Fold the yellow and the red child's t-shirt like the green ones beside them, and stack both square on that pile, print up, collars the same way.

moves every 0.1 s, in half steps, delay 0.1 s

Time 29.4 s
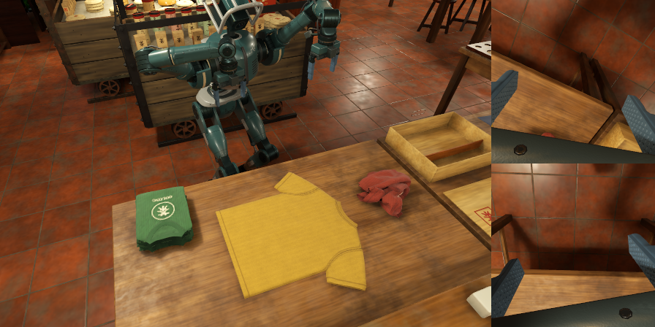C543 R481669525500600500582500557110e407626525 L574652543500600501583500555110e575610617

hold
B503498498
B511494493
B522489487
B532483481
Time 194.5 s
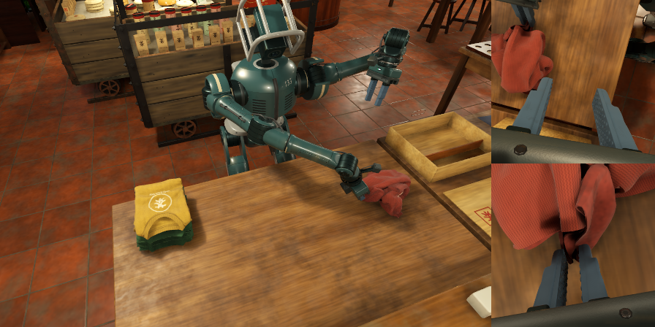C543 R603723441545588515532500405008e510660462 L611654492481595476469518593044e647641563

hold
hold
R499500502500500500497
hold
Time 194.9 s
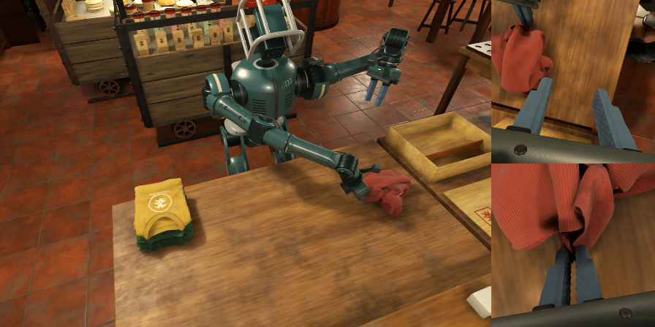C543 R603723441545588515532500405003e510660462 L611654492481595476469518593044e647641563

R500500500500500500497
R501500498
hold
hold
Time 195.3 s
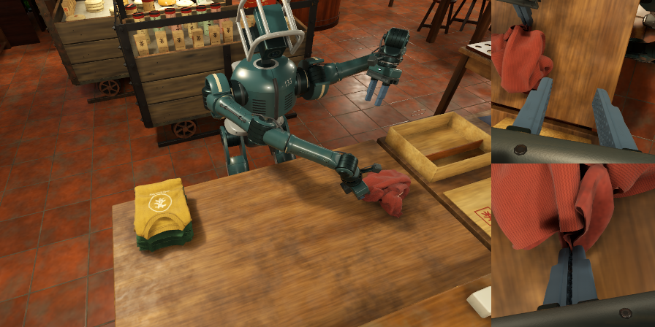C543 R603723441545588515532500405002e510660462 L611654492481595476469518593044e647641563

R497494501498500499500
R496488501
R492480499497500497500
R489474501497500495500
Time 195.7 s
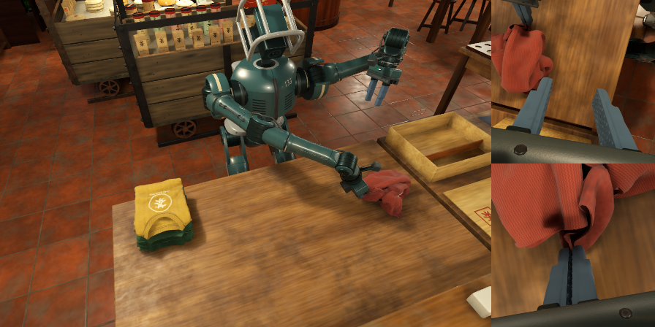C543 R602720441546588514532498405002e508658461 L611654492481595476469518593044e647641563

R485466499497500495500
R484464499497500495500
R481462500497500495500
R478462501497500495500
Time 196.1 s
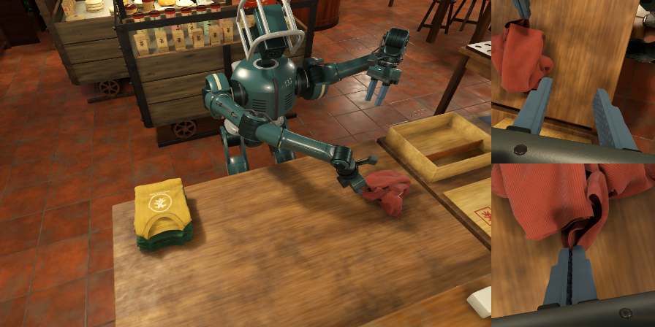C543 R598713441549586512531495405002e501651458 L611654492481595476469518593044e647641563

R477460501496498494500e463460492
R477458501496498494500
R475456500497500495500
R473454499495500496500
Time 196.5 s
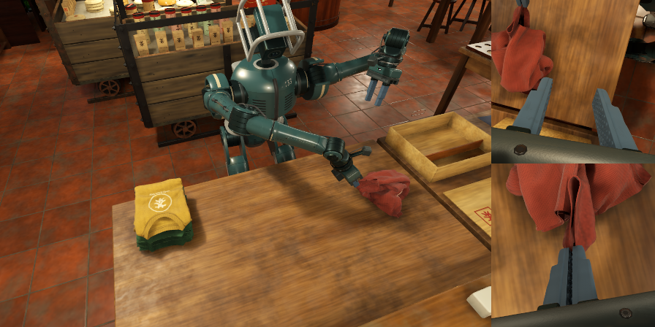C543 R592702441553584509531491406002e493643456 L611654492481595476469518593044e647641563

R469454498493500496500
R466450499493500496500
R462446500493498496500
R460446499493498496500
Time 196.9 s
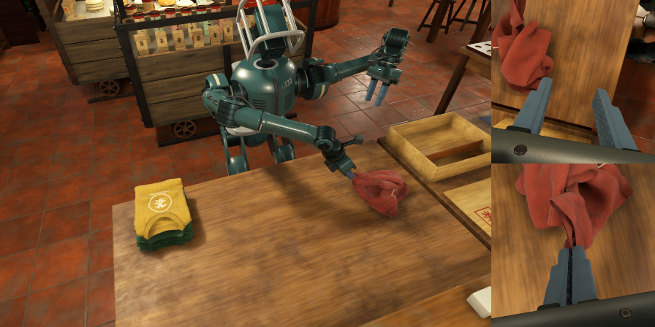C543 R586693441556583505532485406002e483635456 L611654492481595476469518593044e647641563

R458444499493500496500
R458444501493500496500
R456442500493498496500
R456444500493498496500
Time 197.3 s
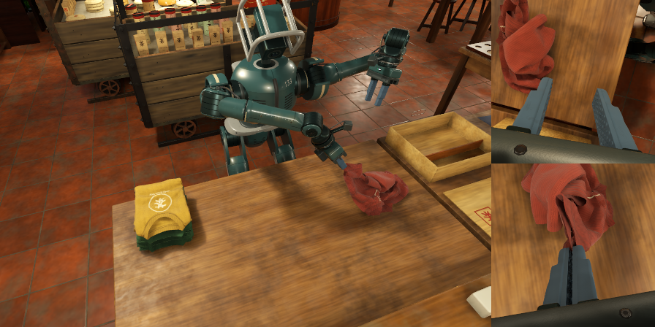C543 R576681441559581501531479407002e471628457 L611654492481595476469518593044e647641563

R458444501493500496500e448468516
R459446503493500496500e450470517 Le499494504
R461446504494498494500e451478515
R461446504496498494500
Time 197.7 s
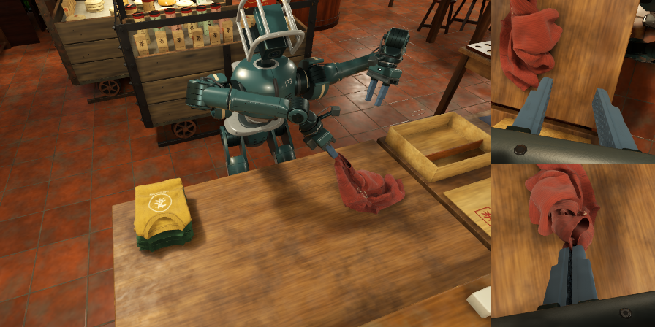C543 R567668441562578497531473409002e460622460 L611654492481595475469518593044e647641564

R461448504495498496500
R461446504493498496500
R460446506494498494500
R460446506496500494500
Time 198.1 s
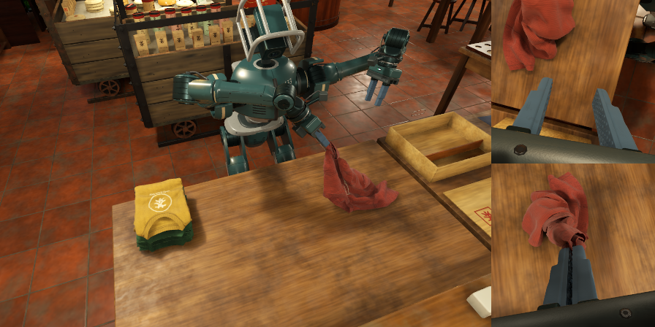C543 R559657442565576495531468410002e450620463 L611654492481595476469518593044e647641564

R460446506496500494500
R460448506493498496500
R460448506493498496500
R461446508496498494500
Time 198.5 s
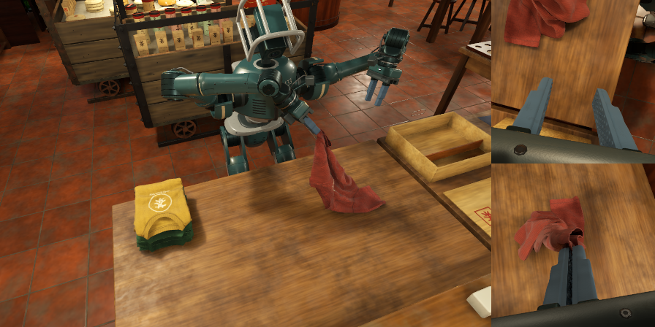C543 R550646443568573492530463412002e441619467 L611654492481595476469518593044e647641564

R463450509496498494500e465494522
R466456508495498496500
R473464506497500497500
R482472502497500497500
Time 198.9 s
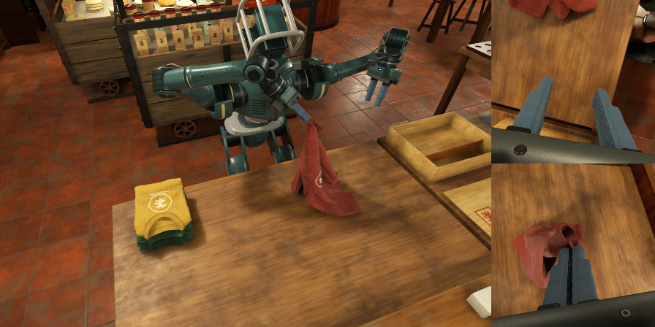C543 R543636445571570490529459414002e435618471 L611654492481595476469518593044e647641564

R491486501
hold
R500500500
hold
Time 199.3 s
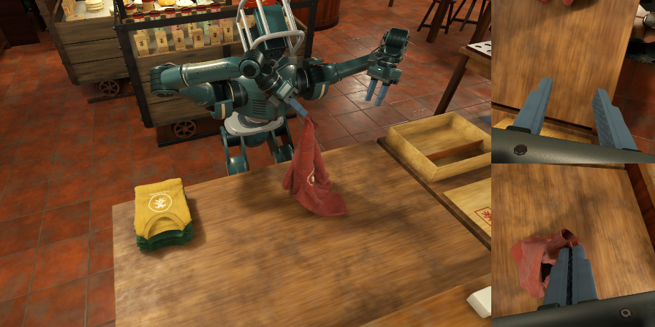C543 R542634445571570490529458414002e434618471 L611654492481595476469518593044e647641564

hold
hold
hold
hold
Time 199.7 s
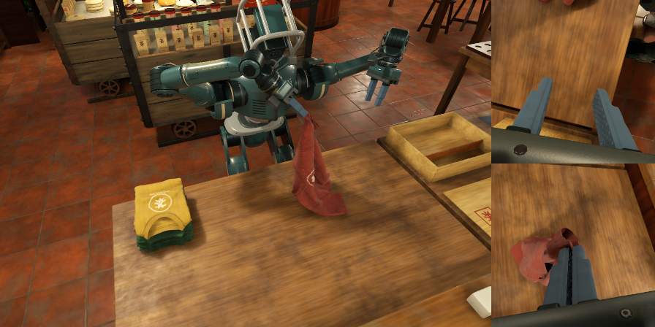C543 R542634445571570490529458414002e434618471 L611654492481595476469518593044e647641564

hold
hold
hold
hold
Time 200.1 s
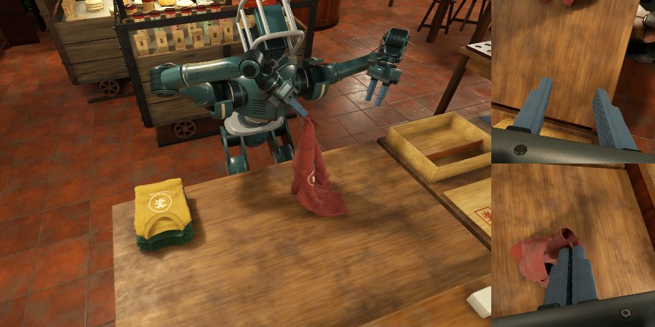C543 R542634445571570490529458414002e434618471 L611654492481595476469518593044e647641564

hold
hold
hold
hold
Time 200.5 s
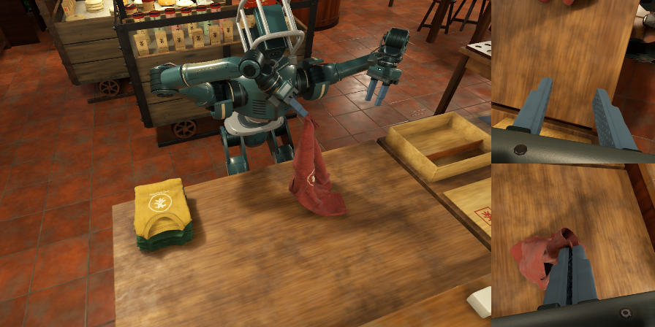C543 R542634445571570490529458414002e434618471 L611654492481595476469518593044e647641564

hold
hold
hold
hold
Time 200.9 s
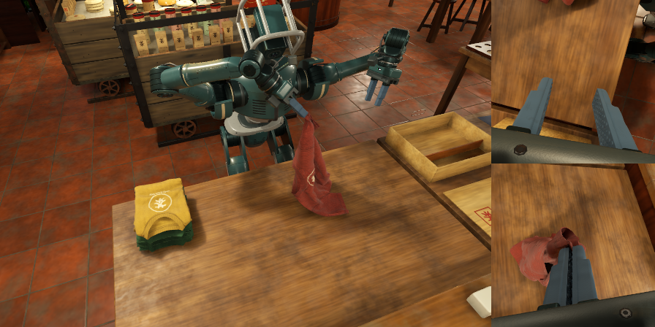C543 R542634445571570490529458414002e434618471 L611654492481595476469518593044e647641564

hold
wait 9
R500498500
R500492500e497492501 L500494500e500492500
R500482500e497482501 L500482500e500480500
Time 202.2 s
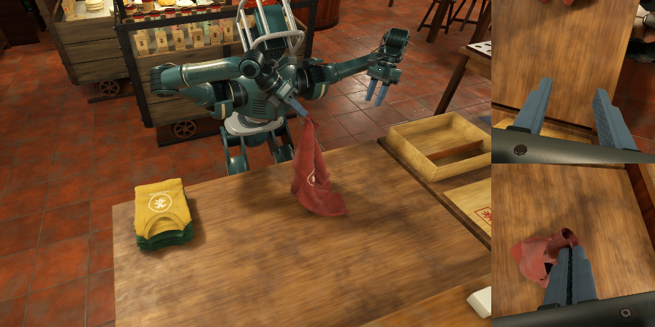C543 R542633445571570490529458414002e434617471 L611653492481595476469518593044e647640564

R500472500e498472499 L500472500e500470500
R500464500e498464499 L500464500e500462500
R500456500e499458502 L500456500e500456500
R500448500e501456503 L500446500e499452497
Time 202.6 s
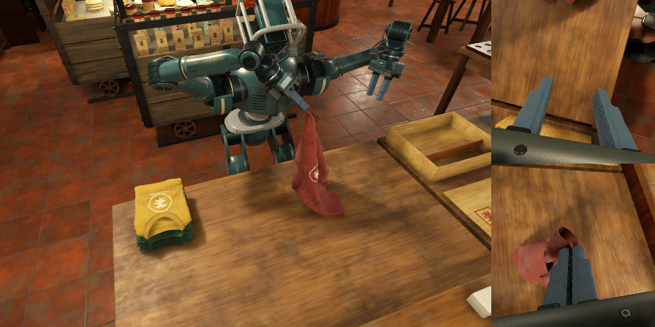C543 R542625445571570490529458414002e434609471 L611645492481595476469518593044e647632564

R500450500e502458501 L500450500e499456496
R500456500e500458500 L500456500e501458498
R500460500e498458499 L500460500e500458500
R500460500e498458499 L500460500e499458502
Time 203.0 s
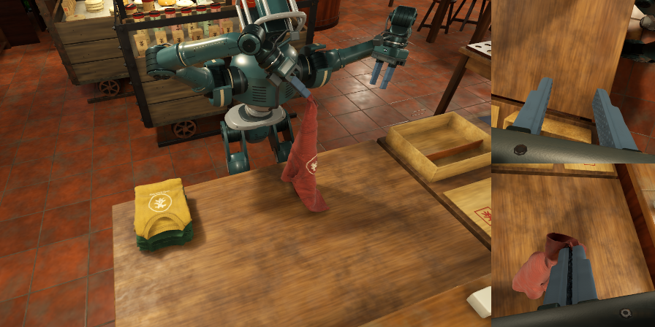C543 R542615445571570490529458414002e434600471 L611635492481595476469518593044e647623563

R500456500e497458501 L500458500e500456500
R500456500e499458502 L500456500e500458500
R500458500e500460500 L500458500e500458500
R500460500e498460499 L500460500e500460500
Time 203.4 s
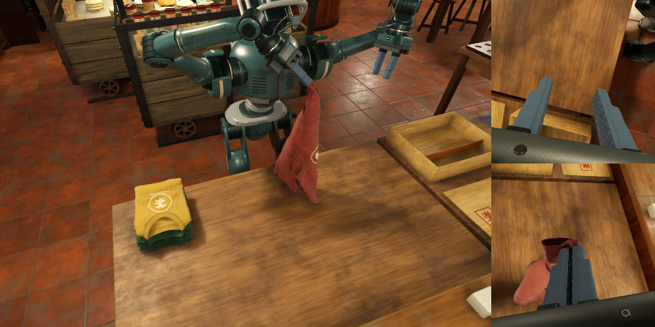C543 R542606445571570490529458414002e434591472 L611626492481595476469518593044e647614563

R500458500e498458499 L500458500e500458500
R499456502e497456501 L500458500e500456500
R499458502e497458501 L500458500e500458500
R500458500e500458500 L500458500e500458500
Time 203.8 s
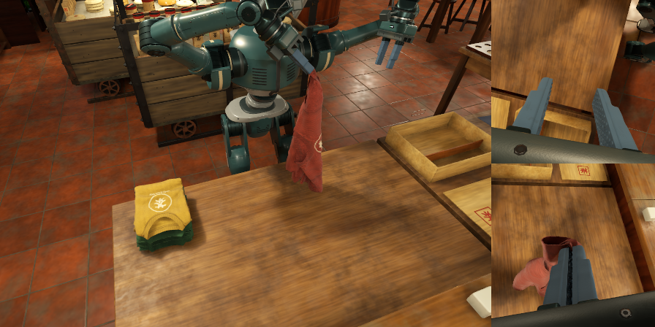C543 R542595445571570490529458414002e434581472 L611615492481595475469518593044e647604563

R501458498e500460500 L500458500e500458500
R500460500e500460500 L500460500e500460500
R500462500e498460499 L500462500e500460500
R500460500e498460499 L499460502e500460500
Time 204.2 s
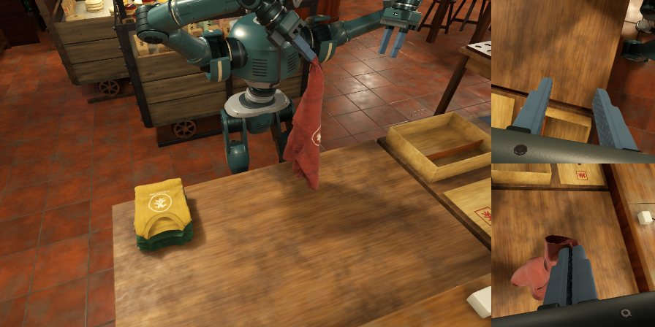C543 R542588445571570490529458414002e434573471 L611608492481595476469518593044e647595563

R500458500e500458500 L500458500e500458500
R500460500e497458501 L500462500e499460502
R500470500e496462501 L500472500e501464504
R500482500e496476499 L500482500e501476503
